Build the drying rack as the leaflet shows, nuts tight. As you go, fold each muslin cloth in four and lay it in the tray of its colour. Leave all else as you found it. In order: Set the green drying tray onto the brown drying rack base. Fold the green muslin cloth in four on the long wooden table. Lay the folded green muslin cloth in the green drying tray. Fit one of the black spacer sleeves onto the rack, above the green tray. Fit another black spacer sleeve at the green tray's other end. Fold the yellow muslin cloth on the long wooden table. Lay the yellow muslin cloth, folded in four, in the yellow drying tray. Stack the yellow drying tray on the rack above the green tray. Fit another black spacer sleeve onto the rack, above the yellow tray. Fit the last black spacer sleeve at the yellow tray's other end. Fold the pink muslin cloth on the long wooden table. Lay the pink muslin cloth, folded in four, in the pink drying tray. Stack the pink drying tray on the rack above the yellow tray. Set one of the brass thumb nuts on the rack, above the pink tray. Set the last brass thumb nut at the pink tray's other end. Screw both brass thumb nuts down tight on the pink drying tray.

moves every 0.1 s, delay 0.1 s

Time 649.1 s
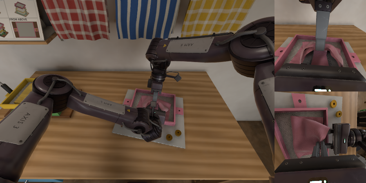C547 R522625345493594467480466408004e562529304 L524635350519542589598500479044e439564307 E500547

hold
hold
hold
L500499499500500500522
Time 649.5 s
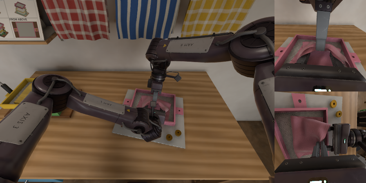C547 R522625345493594467480466408004e562529304 L524635350519542589598500479066e439564307 E500547

hold
hold
hold
L499500499500500500522
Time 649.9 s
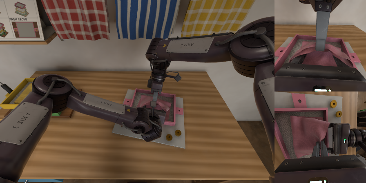C547 R522625345493594467480466408004e562529304 L524635350519542589598500479088e439565306 E500547

hold
L500499499
hold
hold
hold
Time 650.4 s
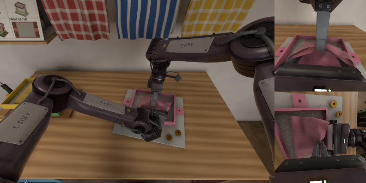C547 R522625345493594467480466408004e562529304 L524635350519542589598500479110e439565306 E500547

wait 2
R500501498 L499500498
R499503497 L499500496
R499505495 L499500495
R499507494 L499501495
R499508494 L498502495
